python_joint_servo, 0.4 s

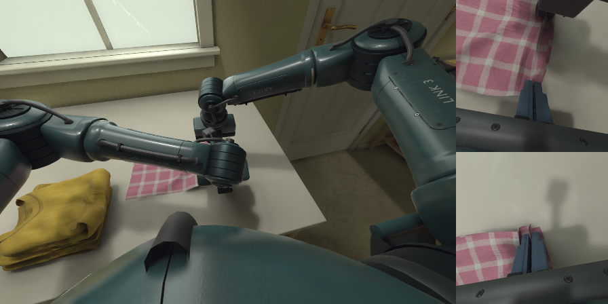R joints 99 22 -113 95 -95 67 79, 499 -74 816, 21 -2 -98, -7 -100 0, 3. L joints 86 3 -102 113 55 -89 108, 372 -64 818, 47 -4 -88, -8 -100 0, 2. Torso joints 303. Base. Head -14 48. Camera 104 -19 1229, 64 -16 -75, -24 -97 0
right.servo_j([1.736, 0.389, -1.972, 1.664, -1.659, 1.174, 1.375])
right.gripper.move(0.003)
left.servo_j([1.505, 0.058, -1.776, 1.964, 0.962, -1.547, 1.886])
left.gripper.move(0.002)
torso.move(0.303)
base.move(0.000, 0.000, 0.000)
head.move(-0.241, 0.846)

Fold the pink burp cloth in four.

right.servo_j([1.762, 0.420, -1.950, 1.668, -1.604, 1.213, 1.325])
right.gripper.move(0.002)
left.servo_j([1.525, 0.042, -1.718, 1.938, 1.033, -1.570, 1.858])
left.gripper.move(0.000)
